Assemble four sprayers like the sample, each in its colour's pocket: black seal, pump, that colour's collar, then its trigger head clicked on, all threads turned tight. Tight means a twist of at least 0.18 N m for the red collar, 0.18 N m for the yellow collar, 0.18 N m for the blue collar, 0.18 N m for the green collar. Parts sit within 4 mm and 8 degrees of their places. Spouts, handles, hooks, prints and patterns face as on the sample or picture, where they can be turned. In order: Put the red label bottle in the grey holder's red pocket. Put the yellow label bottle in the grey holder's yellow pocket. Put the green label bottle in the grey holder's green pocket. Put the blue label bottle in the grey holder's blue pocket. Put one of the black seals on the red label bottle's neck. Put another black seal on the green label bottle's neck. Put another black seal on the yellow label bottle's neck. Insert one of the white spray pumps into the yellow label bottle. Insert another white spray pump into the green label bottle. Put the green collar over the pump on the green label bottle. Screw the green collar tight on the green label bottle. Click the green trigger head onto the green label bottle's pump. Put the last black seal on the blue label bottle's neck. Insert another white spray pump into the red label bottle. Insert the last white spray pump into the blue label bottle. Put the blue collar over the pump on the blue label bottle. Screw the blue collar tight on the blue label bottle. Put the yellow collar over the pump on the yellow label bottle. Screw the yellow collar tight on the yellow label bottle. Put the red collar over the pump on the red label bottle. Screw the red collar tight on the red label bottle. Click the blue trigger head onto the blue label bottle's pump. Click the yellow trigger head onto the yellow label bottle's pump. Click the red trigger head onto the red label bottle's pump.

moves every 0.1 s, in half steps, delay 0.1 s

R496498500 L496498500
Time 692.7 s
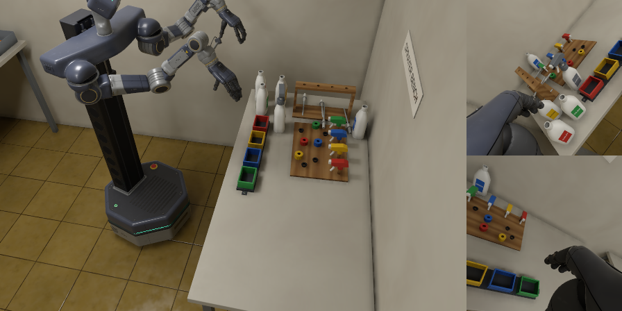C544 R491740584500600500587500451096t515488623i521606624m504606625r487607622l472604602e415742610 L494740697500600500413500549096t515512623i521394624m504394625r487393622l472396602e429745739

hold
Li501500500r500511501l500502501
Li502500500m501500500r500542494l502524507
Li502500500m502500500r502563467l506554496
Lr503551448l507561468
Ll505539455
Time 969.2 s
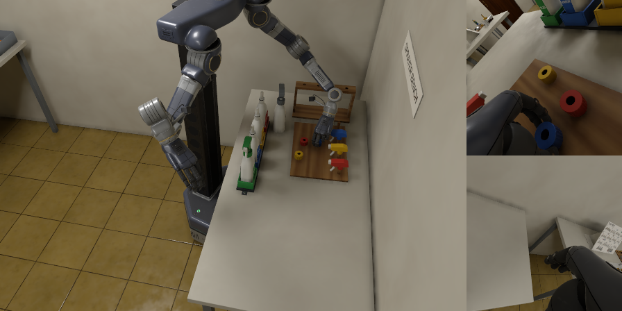C544 R463732461500600500571500430096t515488623i521606624m504606625r487607622l472604602e435740525 L599827600500600500550500587032t515476624i524429625m506429625r491460558l479460553e575742678

L488466495500492500500r499499499l500499499
L481460489500492500500
L473456482500490500500e507486519
L465450478500488500500r500499499
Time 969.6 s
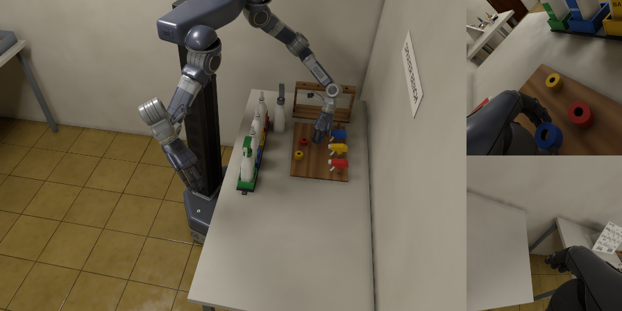C544 R463732461500600500571500430096t515488623i521606624m504606625r487607622l472604602e435740525 L597820599501600500546500589032t515476624i524429625m506429625r490459557l478459552e575741682

L462446473500486500500
L454440469500484502500
L448434466500482502500
L442432462500480500500
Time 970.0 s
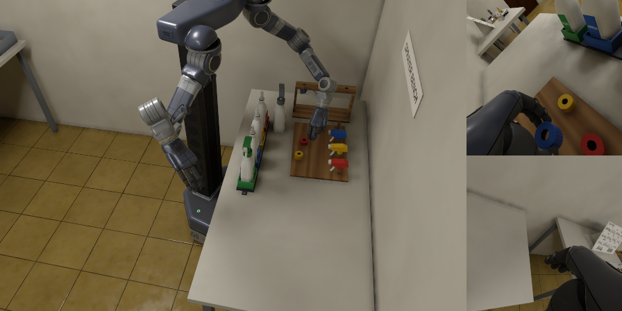C544 R463732461500600500571500430096t515488623i521606624m504606625r487607622l472604602e435740525 L588807592500600500536500593032t515476624i524429625m506429625r490458556l478459551e576737686

L441430458500480500500e519482491
L437428456500480500500
L435428457500480502500
L430432463498478502500
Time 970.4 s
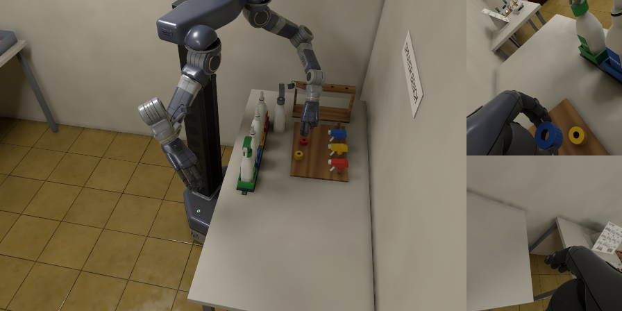C544 R463732461500600500571500430096t515488623i521606624m504606625r487607622l472604602e435739525 L575792582501600500522499598032t515476624i524429625m506429625r490458556l478459551e580734684

L424438467498478500500
L416444474500480500500
L409452484500480502500
L402464493500486500500
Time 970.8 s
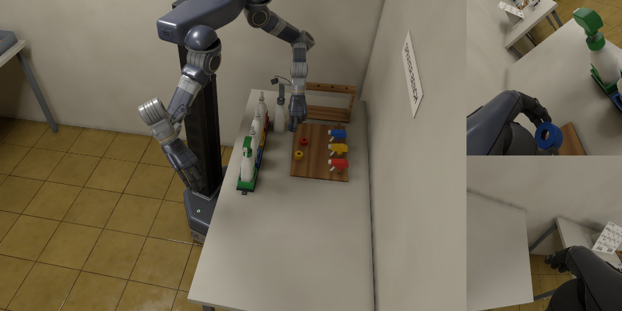C544 R463732461500600500571500430096t515488623i521606624m504606625r487607622l472604602e435740525 L559778574501600500507500600032t515476624i524429625m506429625r490458556l478459551e580738675

L400472499500492500500
L400476503e486520439
L404478503
L414482504
